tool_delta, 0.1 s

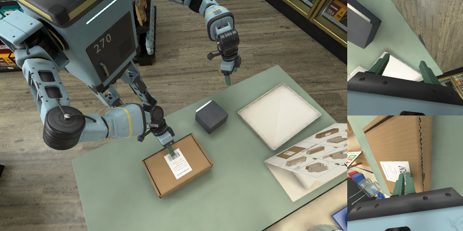R -65 829 259, 31 82 -49, -44 57 69, 6. L 231 765 614, 23 97 -11, 45 -1 89, 80. Base. Camera 1703, -6 88 47, 100 7 0

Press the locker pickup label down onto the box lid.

R500500500499500500502 L500500501500500500500 B500500500
